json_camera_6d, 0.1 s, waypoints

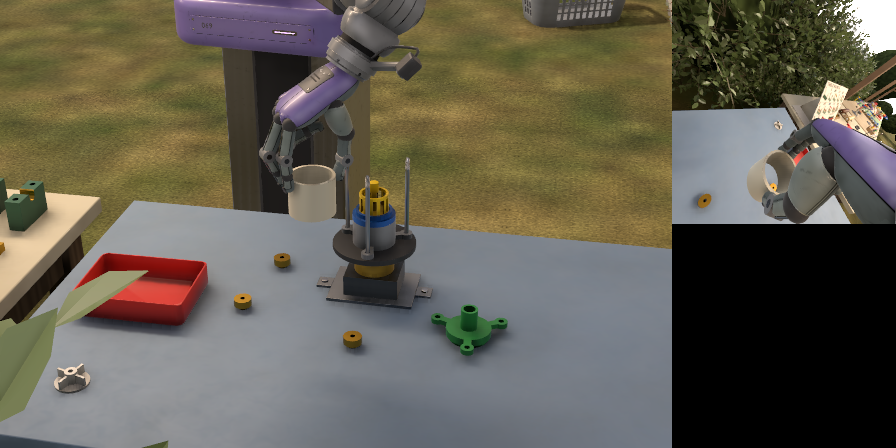R -31 -60 1238, 2 88 48, -93 18 -31, 52, tips 15 12 122, 24 79 123, 6 80 123, -8 29 64, -17 31 57. Base. Camera 1561, -2 -88 -47
{"arm": {"position": [-0.031, -0.060, 1.238], "rotation": [0.361, 0.439, -0.823, -0.933, 0.184, -0.310], "gripper": 0.052, "thumb": [0.015, 0.012, 0.122], "index": [0.024, 0.079, 0.123], "middle": [0.006, 0.080, 0.123], "ring": [-0.008, 0.029, 0.064], "little": [-0.017, 0.031, 0.057]}, "base": [0.000, 0.000, 0.000]}

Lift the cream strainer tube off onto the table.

{"arm": {"position": [-0.062, -0.013, 1.245], "rotation": [0.206, 0.460, -0.864, -0.978, 0.111, -0.174], "gripper": 0.038, "thumb": [0.015, 0.028, 0.119], "index": [0.023, 0.068, 0.122], "middle": [0.006, 0.070, 0.121], "ring": [-0.008, 0.029, 0.063], "little": [-0.017, 0.031, 0.057]}, "base": [0.000, 0.000, 0.000]}
